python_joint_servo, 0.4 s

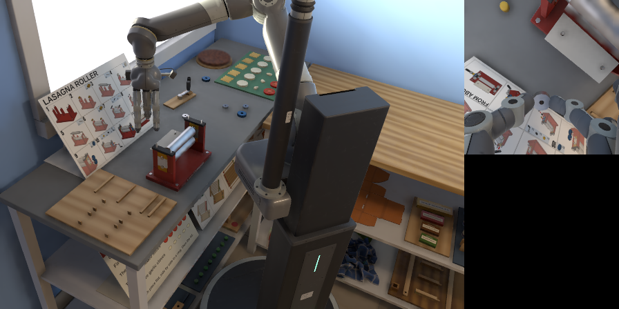R joints 5 46 71 99 -70 83 -111, 456 376 1037, 0 0 -100, -97 25 0, 18, tips 0 -22 175, 30 102 174, 0 20 177, -30 99 174. Torso joints 778. Base. Camera -822 657 1870, 71 -35 -62, -38 -92 8
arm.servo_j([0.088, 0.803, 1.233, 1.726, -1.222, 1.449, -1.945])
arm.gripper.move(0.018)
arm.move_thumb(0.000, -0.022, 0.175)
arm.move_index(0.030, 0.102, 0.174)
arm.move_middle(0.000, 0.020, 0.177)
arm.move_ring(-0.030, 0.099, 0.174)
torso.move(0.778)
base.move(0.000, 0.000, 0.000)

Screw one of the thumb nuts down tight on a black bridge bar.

arm.servo_j([0.106, 0.742, 1.409, 1.908, -1.196, 1.461, -2.200])
arm.gripper.move(0.003)
arm.move_thumb(0.000, -0.010, 0.170)
arm.move_index(0.030, 0.099, 0.174)
arm.move_middle(0.000, 0.000, 0.169)
arm.move_ring(-0.030, 0.095, 0.177)
